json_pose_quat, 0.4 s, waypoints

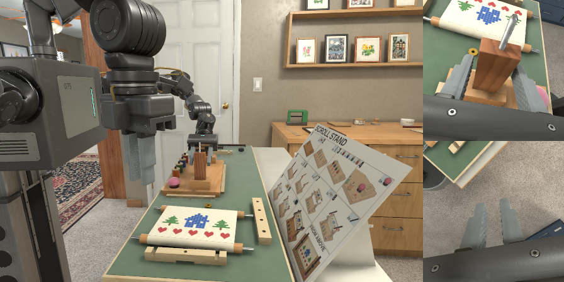R 400 -399 264, -1 0 -100, 79 -61 0, 18. L 493 32 132, -13 -86 -50, -99 15 1, 50. Base. Camera 490 -741 399, 5 97 -24, 100 -6 -1
{"right": {"position": [0.400, -0.399, 0.264], "rotation": [0.000, -0.898, -0.440, 0.005], "gripper": 0.018}, "left": {"position": [0.493, 0.032, 0.132], "rotation": [0.381, 0.567, -0.654, 0.325], "gripper": 0.050}, "base": [0.000, 0.000, 0.000]}

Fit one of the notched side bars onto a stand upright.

{"left": {"position": [0.493, 0.031, 0.147], "rotation": [0.380, 0.567, -0.654, 0.325]}}
